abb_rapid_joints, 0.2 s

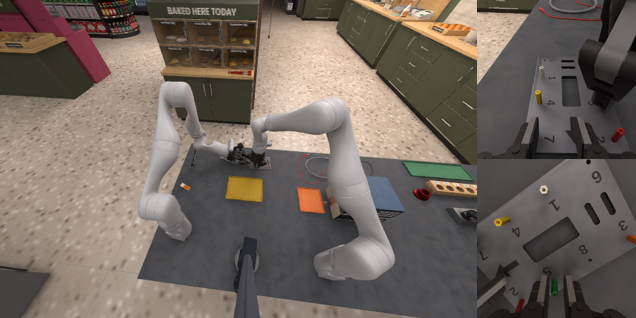R joints 37 52 -5 77 5 51 -64, 499 36 37, 0 0 -100, -36 -93 0, 14. L joints -7 61 -3 109 88 -56 -11, 541 102 27, 20 -84 -50, -97 -23 0, 34. Camera -87 17 820, 61 14 -78, 22 -98 0
T_ROB_R: MoveAbsJ [36.9,52.1,-5.2,77.5,5.4,50.9,-64.4], vmax, fine, tool0;
T_ROB_R: g_MoveTo 14.0;
T_ROB_L: MoveAbsJ [-6.8,60.7,-3.4,109.3,88.3,-55.8,-11.4], vmax, fine, tool0;
T_ROB_L: g_MoveTo 34.2;

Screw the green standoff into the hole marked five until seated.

T_ROB_R: MoveAbsJ [36.7,49.9,-5.5,79.4,5.9,49.7,-63.4], vmax, fine, tool0;
T_ROB_L: MoveAbsJ [-6.4,59.8,-3.1,109.6,88.6,-54.6,-12.3], vmax, fine, tool0;
T_ROB_L: g_MoveTo 34.0;
